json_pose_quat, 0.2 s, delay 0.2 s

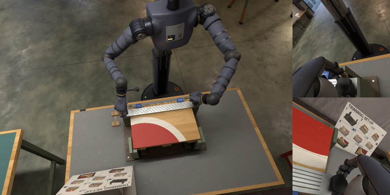R 419 -445 220, 0 1 -100, 90 -43 0, 35, tips 15 21 124, 24 71 125, 7 72 125, -10 43 56, -22 42 51. L 489 44 222, -1 0 -100, 94 34 -1, 37, tips 14 -19 126, 25 -71 126, 7 -71 127, -10 -40 66, -21 -39 59. Base. Camera 1003 -405 1339, -50 10 -86, 27 96 -5
{"right": {"position": [0.419, -0.445, 0.220], "rotation": [0.003, -0.845, -0.534, -0.001], "gripper": 0.035, "thumb": [0.015, 0.021, 0.124], "index": [0.024, 0.071, 0.125], "middle": [0.007, 0.072, 0.125], "ring": [-0.010, 0.043, 0.056], "little": [-0.022, 0.042, 0.051]}, "left": {"position": [0.489, 0.044, 0.222], "rotation": [0.003, -0.577, -0.817, 0.002], "gripper": 0.037, "thumb": [0.014, -0.019, 0.126], "index": [0.025, -0.071, 0.126], "middle": [0.007, -0.071, 0.127], "ring": [-0.010, -0.040, 0.066], "little": [-0.021, -0.039, 0.059]}, "base": [0.000, 0.000, 0.000]}

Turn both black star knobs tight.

{"right": {"rotation": [0.002, -0.848, -0.529, -0.002], "gripper": 0.019, "thumb": [0.028, 0.057, 0.111], "index": [0.021, 0.052, 0.120], "middle": [0.006, 0.054, 0.118], "little": [-0.021, 0.042, 0.051]}, "left": {"position": [0.489, 0.044, 0.221], "rotation": [0.000, -0.603, -0.798, 0.001], "gripper": 0.021, "thumb": [0.019, -0.056, 0.112], "index": [0.022, -0.056, 0.121], "middle": [0.005, -0.056, 0.120], "ring": [-0.010, -0.040, 0.063], "little": [-0.020, -0.039, 0.056]}}
